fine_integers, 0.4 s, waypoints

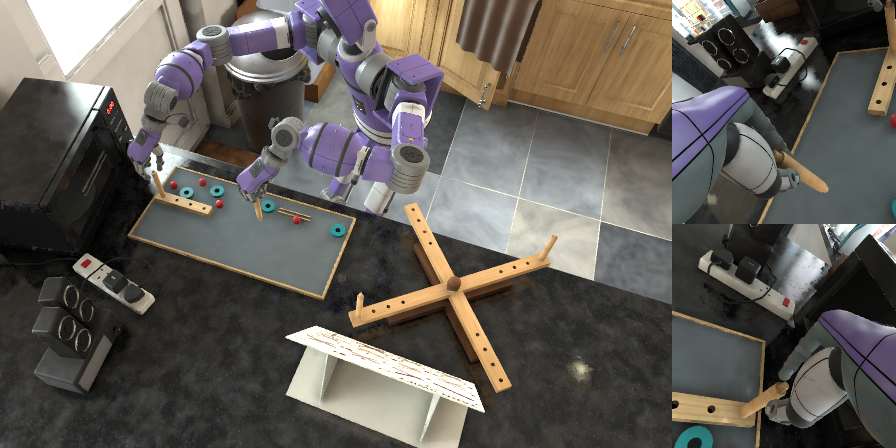R 692 -145 139, 0 0 -100, 98 19 0, 14, tips 15 27 125, 15 67 126, 7 43 74, -10 40 66. L 540 149 193, 0 0 -100, -99 17 0, 3, tips 15 -34 124, 16 -59 125, 6 -45 63, -10 -43 56. Base. Camera 947 950 1345, -37 -43 -82, -77 64 1
69158,-14454,13932,20037,24183,27,1370,1479,2654,12464,1503,6743,12600,651,4305,7369,-995,4027,6598,54030,14897,19269,20215,-24043,-39,309,1525,-3378,12393,1596,-5879,12525,639,-4494,6273,-998,-4250,5593,0,0,0

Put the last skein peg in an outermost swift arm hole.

69177,-14513,12233,20037,24183,27,1412,1469,2656,12467,1494,6712,12598,631,4277,7336,-997,4026,6607,54041,14871,19277,20215,-24042,-38,0,1622,-4341,12105,1766,-5008,12235,635,-4493,6261,-996,-4254,5586,-10,16,1
